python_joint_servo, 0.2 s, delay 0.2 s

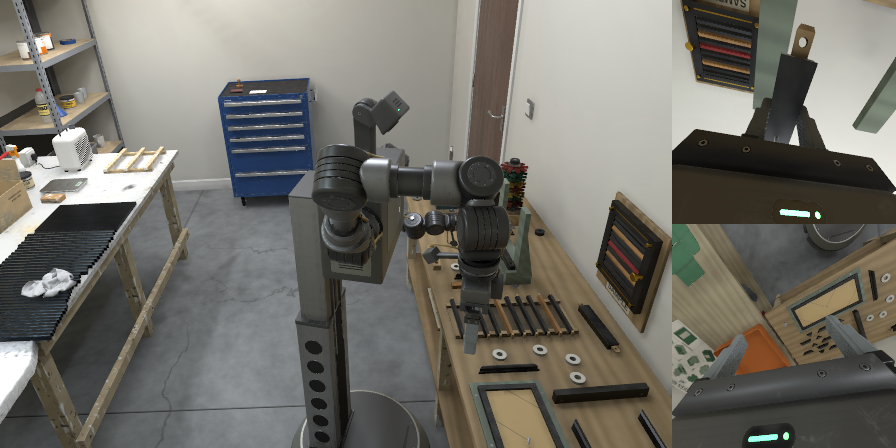R joints -5 140 7 97 -81 49 107, 378 -538 1357, 0 0 -100, 0 100 0, 110. L joints -34 37 -6 128 37 -14 21, 415 454 1026, 97 23 -2, -23 97 3, 35. Torso joints 843. Base. Camera 371 -1301 2001, -27 83 -49, 96 28 -5
right.servo_j([-0.093, 2.448, 0.115, 1.686, -1.406, 0.862, 1.859])
right.gripper.move(0.110)
left.servo_j([-0.591, 0.640, -0.109, 2.235, 0.653, -0.245, 0.368])
left.gripper.move(0.035)
torso.move(0.843)
base.move(0.000, 0.000, 0.000)

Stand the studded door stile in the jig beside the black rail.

left.servo_j([-0.599, 0.603, -0.100, 2.217, 0.684, -0.216, 0.378])
left.gripper.move(0.000)
